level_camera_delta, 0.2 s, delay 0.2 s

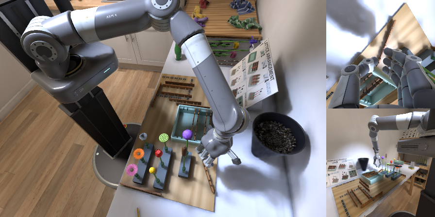R 139 709 250, -9 99 -6, -89 -10 -44, 12, tips 0 -18 175, 30 16 178, 0 17 178, -30 17 178. Base. Camera 835, -8 80 59, 100 10 0

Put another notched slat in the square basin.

R485542471501533500499t500500500i500500500m500500500r500501499 B500500500
